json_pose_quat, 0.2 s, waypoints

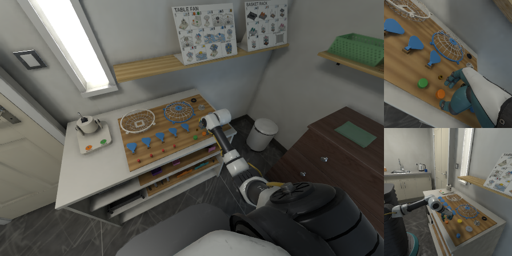R 543 -364 54, 0 0 -100, 100 2 0, 39, tips 15 20 125, 23 74 126, 6 74 125, -10 40 66, -21 39 60. Base. Head -26 47. Camera 71 -39 705, 60 -30 -74, -44 -90 1
{"arm": {"position": [0.543, -0.364, 0.054], "rotation": [0.000, -0.702, -0.713, -0.001], "gripper": 0.039, "thumb": [0.015, 0.020, 0.125], "index": [0.023, 0.074, 0.126], "middle": [0.006, 0.074, 0.125], "ring": [-0.010, 0.040, 0.066], "little": [-0.021, 0.039, 0.060]}, "base": [0.000, 0.000, 0.000], "head": [-0.455, 0.822]}

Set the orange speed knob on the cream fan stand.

{"arm": {"position": [0.545, -0.364, 0.033], "rotation": [-0.001, -0.702, -0.712, -0.001], "gripper": 0.040, "thumb": [0.015, 0.019, 0.125], "middle": [0.006, 0.075, 0.125], "little": [-0.021, 0.039, 0.059]}}
